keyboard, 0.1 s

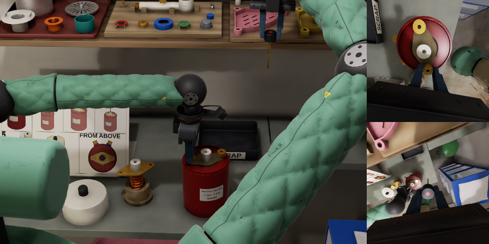R 212 656 1344, -1 100 0, 98 1 -17, 30. L 1 987 1267, -1 100 0, -16 0 -99, 24. Camera 1182, -1 57 82, 100 2 0

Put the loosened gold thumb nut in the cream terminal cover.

R> x30 L> a1 r2 x24
